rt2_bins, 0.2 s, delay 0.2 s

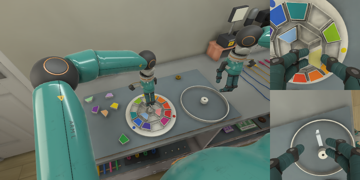R 385 -378 119, -1 0 -100, -94 34 0, 42, tips 0 -30 146, 12 29 147, -12 29 147. L 486 -37 77, 0 0 -100, 99 -13 0, 21, tips 0 19 145, 12 -19 146, -12 -20 146. Base. Camera 117 127 591, 65 -19 -73, -37 -93 -9

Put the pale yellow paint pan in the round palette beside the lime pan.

0 128 128 128 128 128 128 171 128 128 128 128 128 128 128 128 128 128 129 126 128 128 130 242 128 128 128 128 128 128 128 128 128 128 128 128
